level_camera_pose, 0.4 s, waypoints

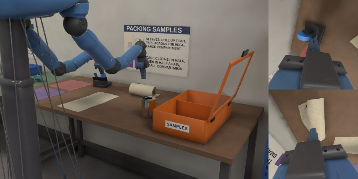R 67 421 1842, 12 98 17, -54 21 -81, 0. L -247 430 2049, 12 84 53, -19 54 -82, 2. Base. Camera 560, 0 27 96, 100 0 0
R517605711512598517446521419000 L438608762512584553481554418002 B500500500

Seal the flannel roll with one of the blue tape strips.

L440607767513584553481555418000
